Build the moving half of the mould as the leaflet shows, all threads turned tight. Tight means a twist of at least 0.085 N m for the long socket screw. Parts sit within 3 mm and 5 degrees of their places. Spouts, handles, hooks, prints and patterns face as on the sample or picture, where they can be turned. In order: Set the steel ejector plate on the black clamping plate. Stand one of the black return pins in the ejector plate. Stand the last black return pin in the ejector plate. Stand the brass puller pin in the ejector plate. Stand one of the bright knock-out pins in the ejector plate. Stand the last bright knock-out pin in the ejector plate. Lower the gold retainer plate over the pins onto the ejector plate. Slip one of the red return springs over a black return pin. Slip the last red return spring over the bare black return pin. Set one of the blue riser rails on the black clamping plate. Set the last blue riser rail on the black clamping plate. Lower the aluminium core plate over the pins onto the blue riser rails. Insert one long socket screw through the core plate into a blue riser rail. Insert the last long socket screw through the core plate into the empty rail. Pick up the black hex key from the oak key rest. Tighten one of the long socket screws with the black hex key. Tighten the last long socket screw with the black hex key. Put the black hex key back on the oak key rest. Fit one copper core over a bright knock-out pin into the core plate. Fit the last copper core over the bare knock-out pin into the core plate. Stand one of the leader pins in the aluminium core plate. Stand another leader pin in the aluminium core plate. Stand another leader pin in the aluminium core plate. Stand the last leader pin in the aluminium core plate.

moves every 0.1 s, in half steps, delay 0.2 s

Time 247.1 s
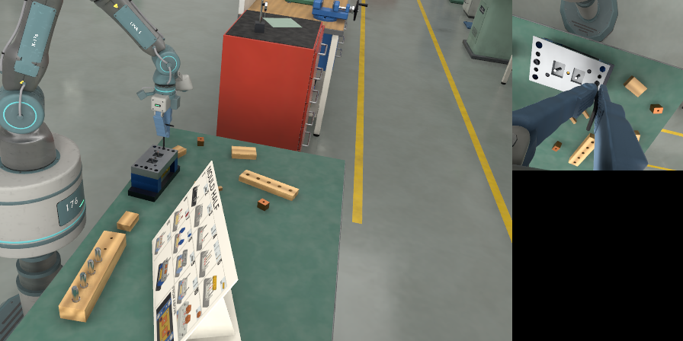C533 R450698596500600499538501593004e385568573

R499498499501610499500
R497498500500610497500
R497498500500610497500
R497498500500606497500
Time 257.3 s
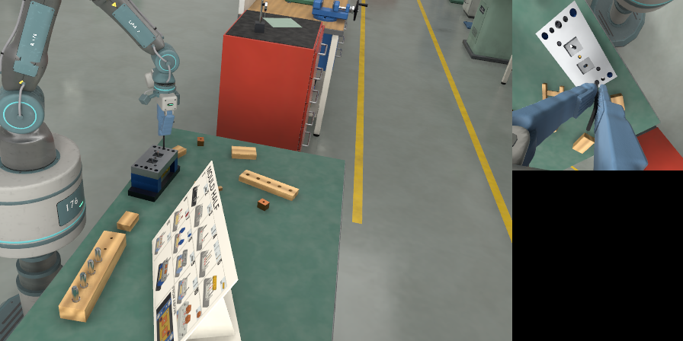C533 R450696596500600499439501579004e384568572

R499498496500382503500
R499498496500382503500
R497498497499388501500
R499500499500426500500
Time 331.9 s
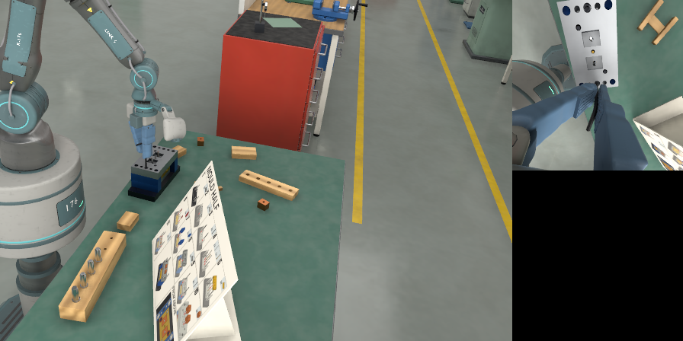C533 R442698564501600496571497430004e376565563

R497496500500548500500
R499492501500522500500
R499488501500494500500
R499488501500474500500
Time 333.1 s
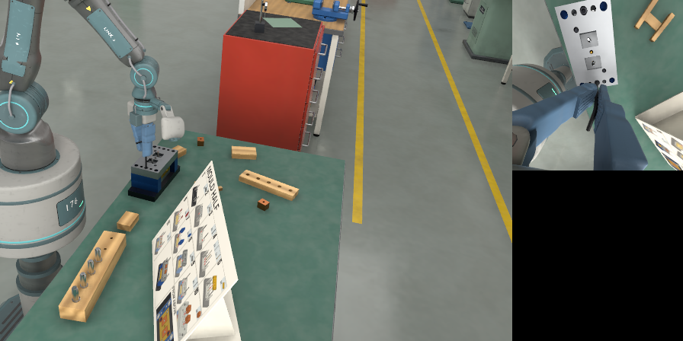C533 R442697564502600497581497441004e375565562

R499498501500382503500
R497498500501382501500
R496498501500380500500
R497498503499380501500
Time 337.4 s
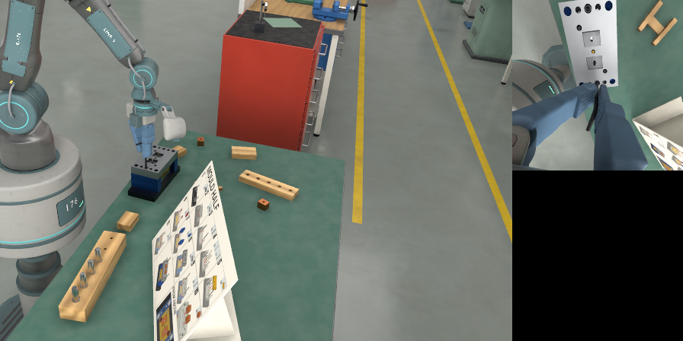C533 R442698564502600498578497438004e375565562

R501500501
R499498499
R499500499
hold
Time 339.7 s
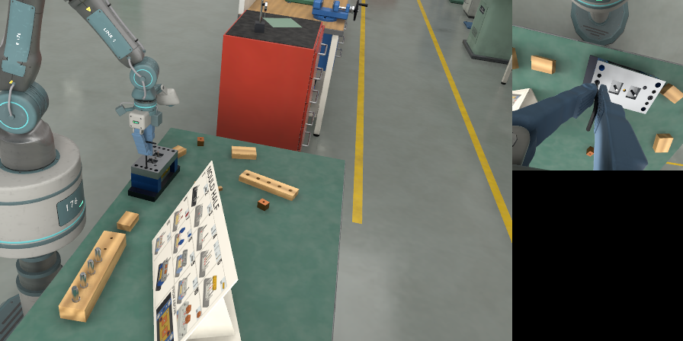C533 R442697565501600499507501600004e375565562

R497498497500386503500
R497498497500386503500
R499498499499388504500
R497498500497388503500
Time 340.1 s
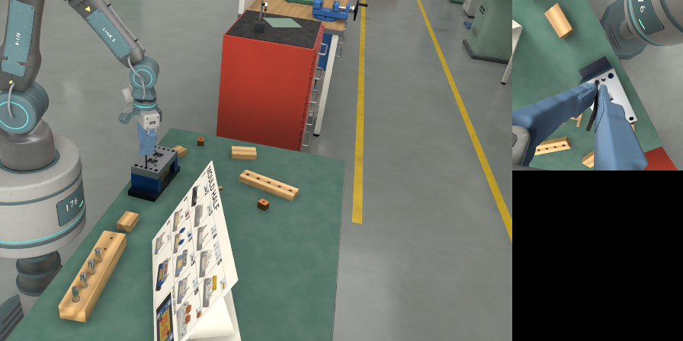C533 R441697565501600499434501575004e375565562

R496498499499386501500
R497498497500386503500
R499498496500386503500
R500498497500386503500
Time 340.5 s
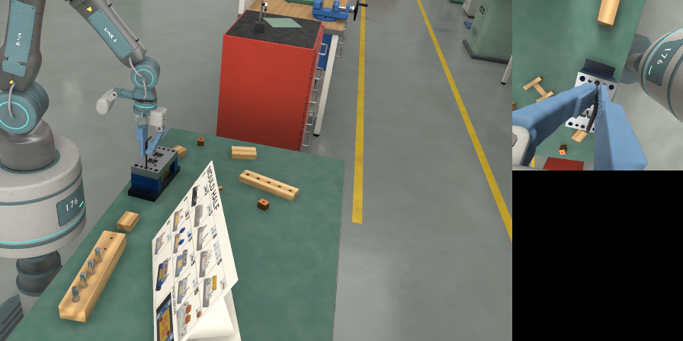C533 R441697564500600498400500505004e375565562

R499498499499386501500
R499498499499388501500
R499498499499388501500
R500498500500394503500
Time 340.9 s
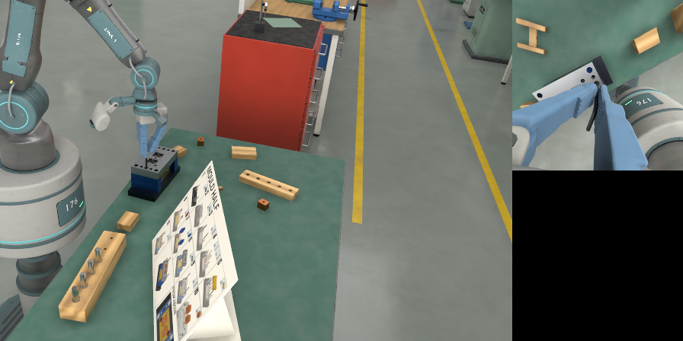C533 R442697564500600497426498432004e376565562

R499498499500430500500
R499498499500472500500
R497496500
R497496500500500500500
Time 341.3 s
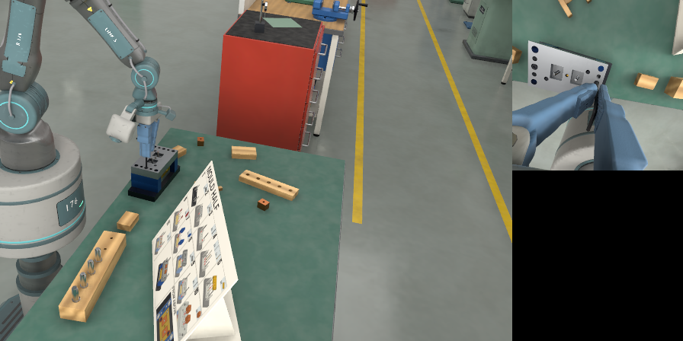C533 R442698564501600497477497403004e376565562

hold
hold
R499500501
R499504501
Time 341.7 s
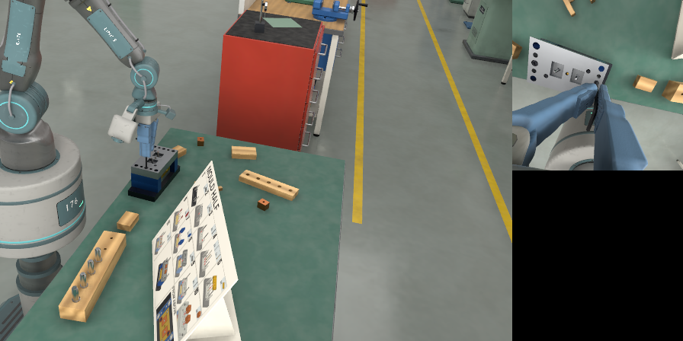C533 R442697564501600497478497403004e375565562

R499506499500520500500
R497506497501556499500
R496504499500588497500
R496502499500600497500
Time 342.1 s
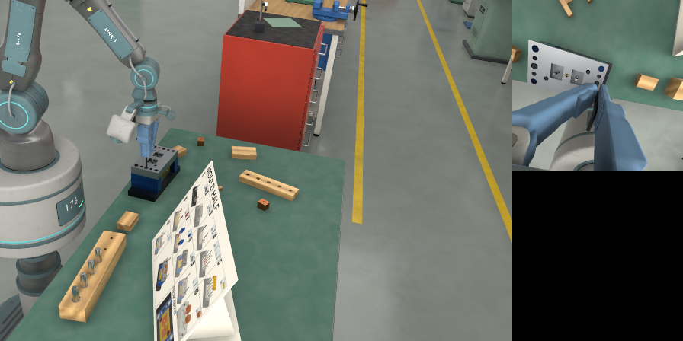C533 R442698564500600498463498407004e376565562

R497500500499600499500
R497500500500600500500
R496500501500600497500
R497500500500602497500
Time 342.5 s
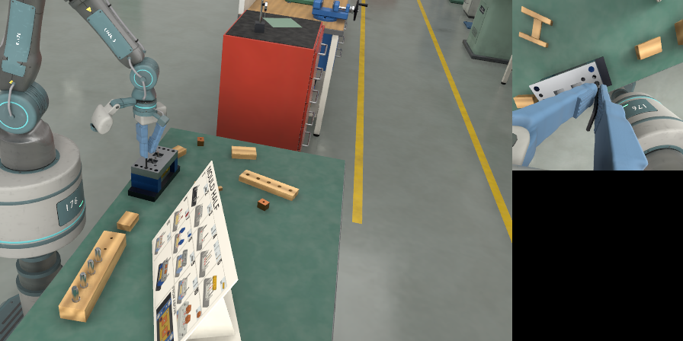C533 R442698564500600498412499452004e376565562

R497500500500602497500
R497500500501596499500
R497500500501564499500
R497500500501528499500
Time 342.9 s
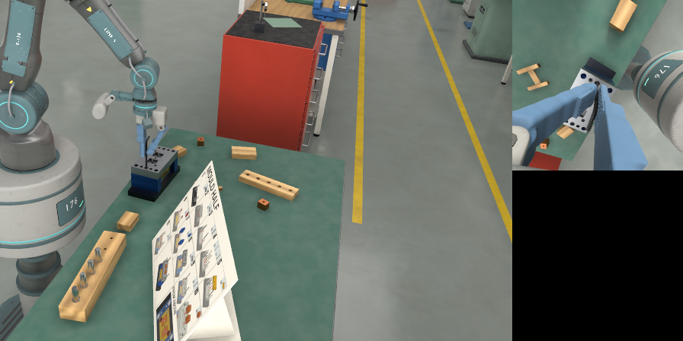C533 R441698564500600498402501520004e376565562

R497500500500506500500
hold
hold
hold
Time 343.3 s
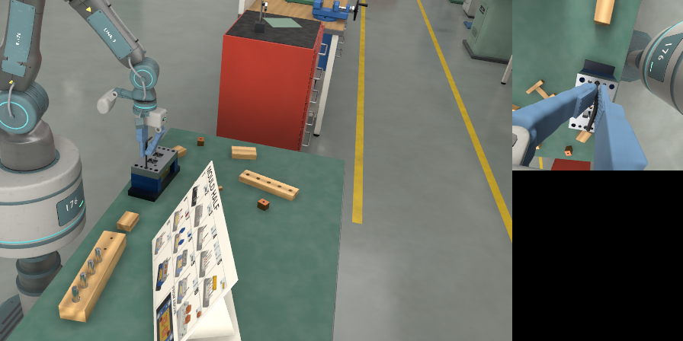C533 R441698564500600498405501532004e376565562

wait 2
R496502501
hold
R496502499
R499500499
hold
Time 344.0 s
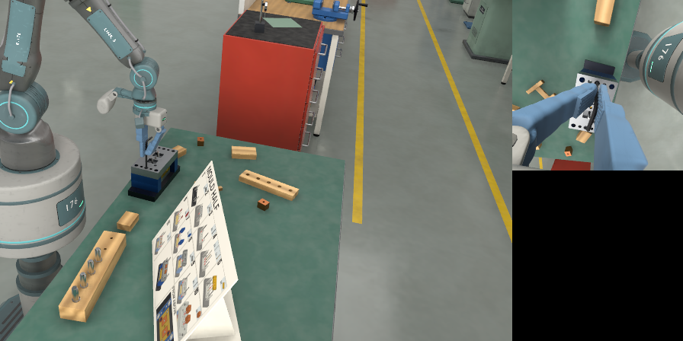C533 R441698564501600498405501532004e376565562

R497500500
hold
hold
hold
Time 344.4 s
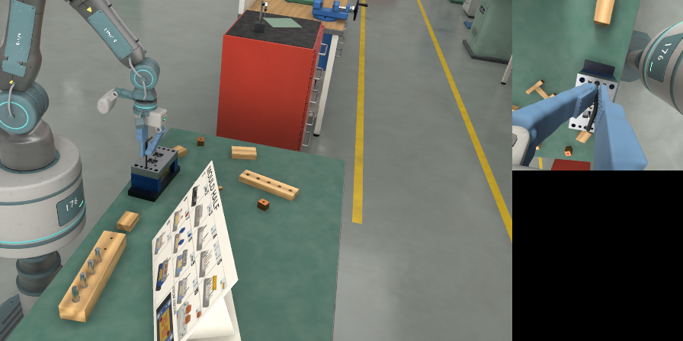C533 R441698564500600498405501532004e376565562

R496502499
R494502500
R494502500500514500500
R494502500500550500500
R494502500500582500500
R494500500501598499500
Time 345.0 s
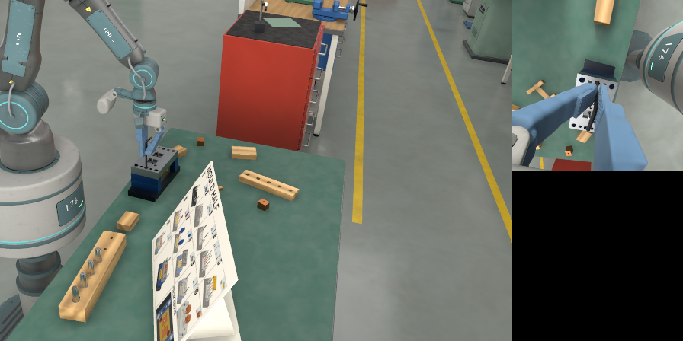C533 R441698564501600498408502538004e375565562

R497500500500600497500
R496500499500600497500
R497500500500600500500
R497500500500600500500
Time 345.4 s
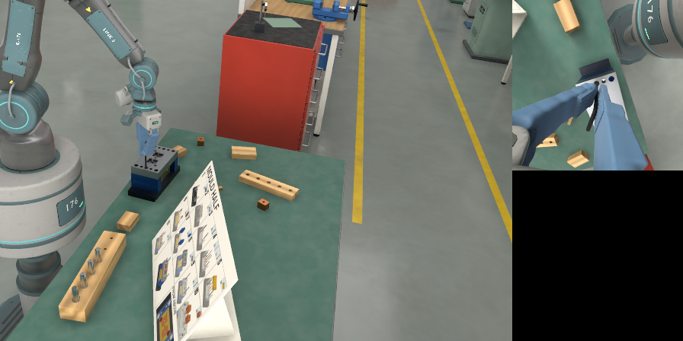C533 R441698565501600498451502587004e375565562

R497502500499600499500
R496502499500600497500
R496502499500572497500
R496502499500534500500
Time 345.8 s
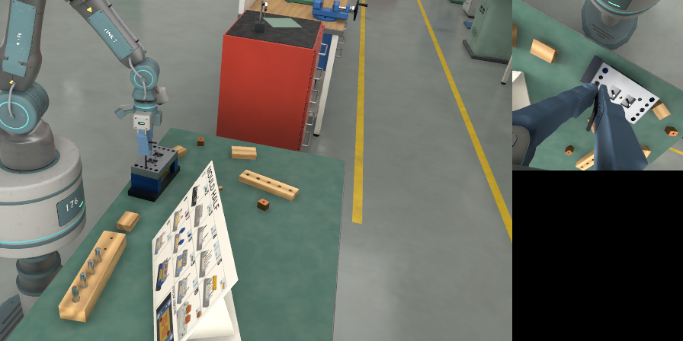C533 R442698565501600498519502598004e376565562

hold
hold
R499498499500500500500
R497498500
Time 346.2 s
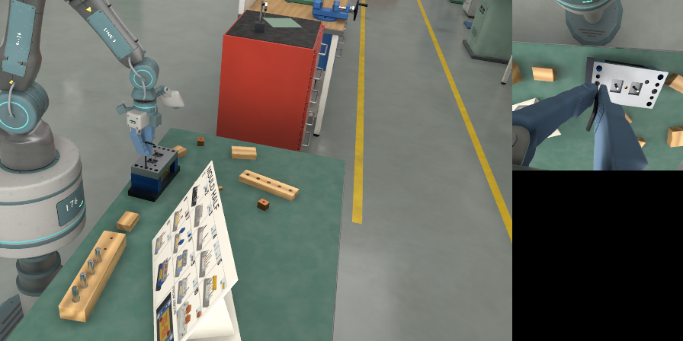C533 R442698565501600498542501591004e376565562

R496500499
hold
R496500496
hold
R499498499500500500500
R497500497
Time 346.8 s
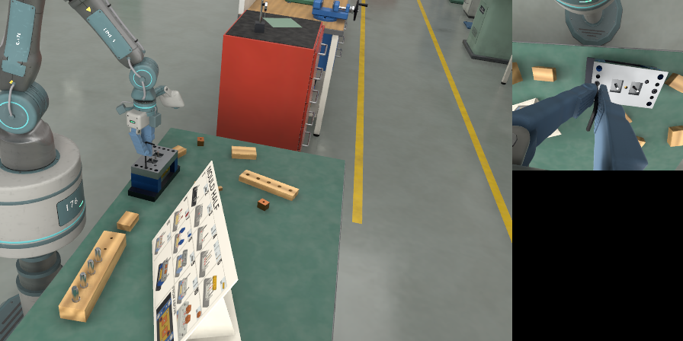C533 R442698565501600498541501591004e375565562

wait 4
R497500497499500501500
R499502496
R499502496499504501500
R499502496500534500500
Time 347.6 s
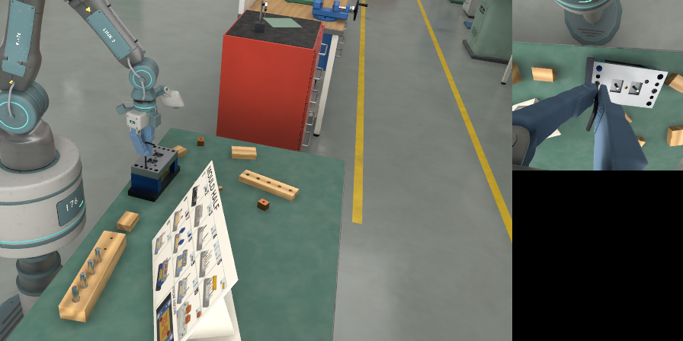C533 R442698565501600499542501591004e376565562

R499502496499572499500
R499502496499594499500
R499500496499600499500
R499500496500594497500
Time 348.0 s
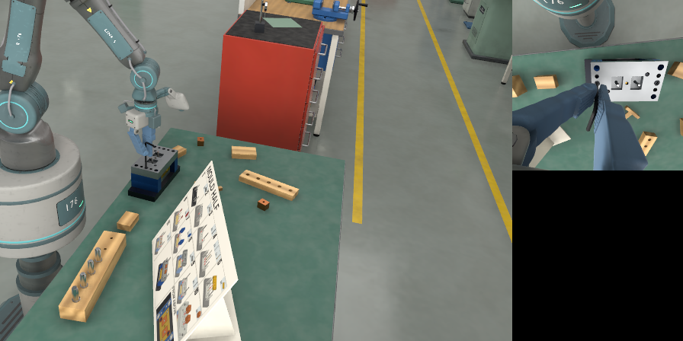C533 R442698565500600499568501573004e376565562

R497500497499572499500
R497500497499550499500
R497500497499538499500
R497500497499534499500
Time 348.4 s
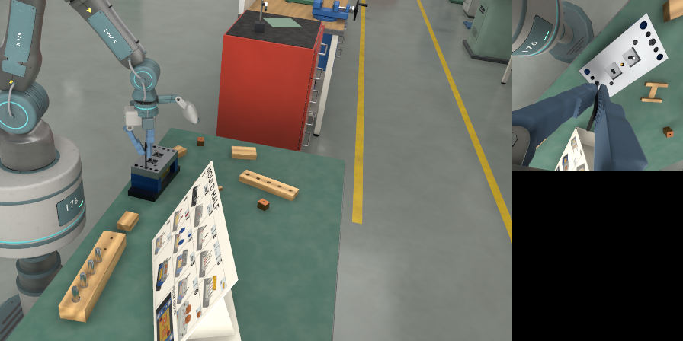C533 R442698564500600499597500525004e376565562

R499498499500496500500
hold
hold
hold
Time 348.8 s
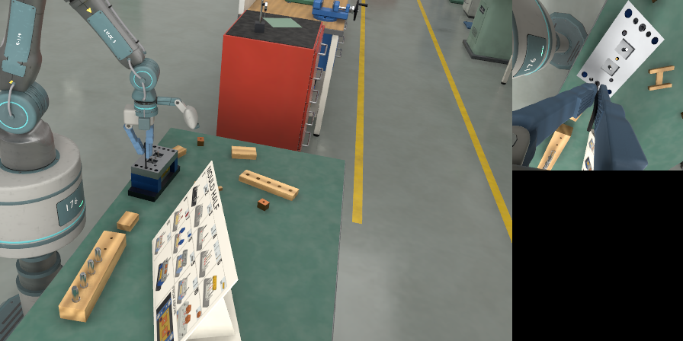C533 R442698564500600500599500516004e376565562

hold
R497500500500512500500
R497502500500524500500
R499500499500520500500
